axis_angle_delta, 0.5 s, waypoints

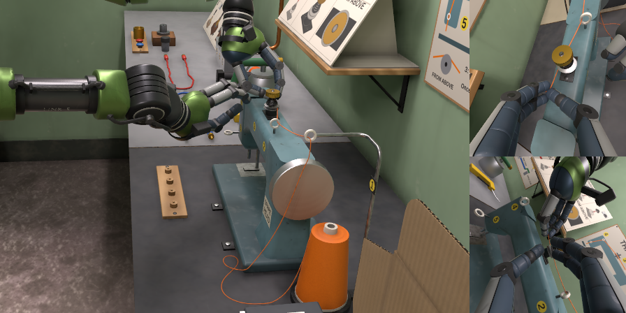R 615 0 232, 84 54 -1, 18 -27 95, 10, tips 0 -14 146, 12 13 147, -12 13 147. L 697 56 232, 49 -49 -72, -87 -18 -47, 0, tips 0 6 145, 12 -5 147, -12 -5 146. Base. Camera 413 -1010 618, 18 88 -44, 98 -17 5

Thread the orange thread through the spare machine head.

right position: 2.9 4.4 0.9; rotation: 0.73 -0.08 0.68 12.5; gripper: 1.0; thumb: 0.0 0.0 0.0; index: 0.0 0.0 0.0; middle: 0.0 0.0 0.0
left position: -3.1 3.0 1.6; rotation: 0.06 0.08 1.00 14.5; thumb: 0.0 -0.2 -0.1; index: 0.0 0.2 -0.1; middle: 0.0 0.0 0.0
base: 0.0 0.0 0.0
